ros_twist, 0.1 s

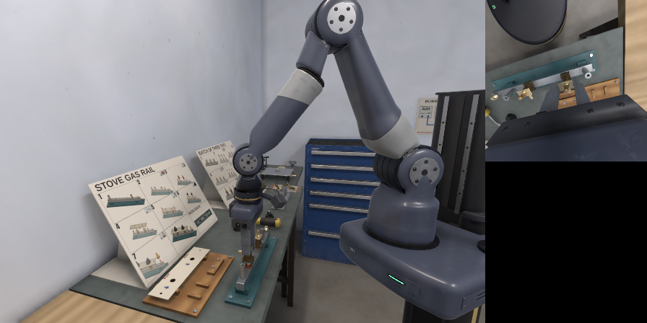R 416 -131 104, 1 0 -100, 65 76 1, 29. Base. Camera 631 390 438, -36 -91 -20, -93 37 -2

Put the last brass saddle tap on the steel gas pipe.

twist: {linear: {x: 0.000, y: 0.000, z: 0.000}, angular: {x: 0.00, y: 0.00, z: 0.00}}
gripper: {position: 0.021}
cmd_vel: {linear: {x: 0.000, y: 0.000}, angular: {z: 0.00}}
